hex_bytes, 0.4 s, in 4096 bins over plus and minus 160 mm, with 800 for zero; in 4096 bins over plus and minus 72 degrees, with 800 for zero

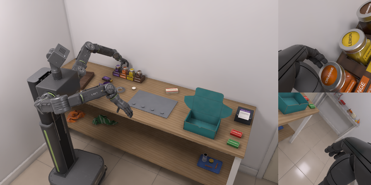R -116 1036 1200, 0 100 0, 94 0 -34, 81, tips 13 -10 103, 18 89 104, 3 90 105, -11 90 102, -24 88 86. L -172 1239 2137, -2 100 0, -79 -1 -62, 59, tips 13 -4 104, 20 -75 105, 5 -75 105, -8 -34 51, -18 -33 46. Base. Camera 1348, -1 59 81, 100 2 0

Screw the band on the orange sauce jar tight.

80080480280080080000080080080080080080080080080080080080080080080080B8078058007F739E44280080080080080080080080080080180C81A7FF805811800800800
